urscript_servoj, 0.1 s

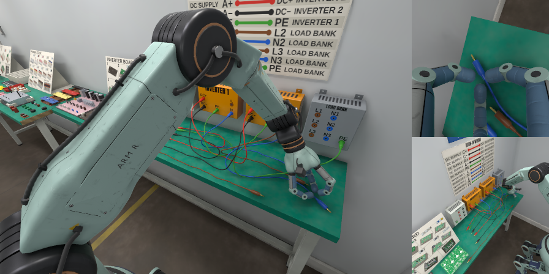R joints 18 38 88 -45 54 -62, 457 -322 37, -19 -59 -79, 20 76 -62, 16, tips 0 -16 133, 13 8 133, -14 8 133. Torso joints 189. Camera -2 -275 519, 66 47 -58, 55 -84 -6
servoj([0.3169, 0.6561, 1.5414, -0.7859, 0.9394, -1.0765])
rq_move(226)
set_thumb([0.000, -0.016, 0.133])
set_index([0.013, 0.008, 0.133])
set_middle([-0.014, 0.008, 0.133])
set_torso([0.189])

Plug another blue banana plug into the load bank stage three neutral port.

servoj([0.3121, 0.6728, 1.5167, -0.7884, 0.9310, -1.0753])
set_thumb([0.000, -0.016, 0.132])
set_middle([-0.015, 0.008, 0.132])
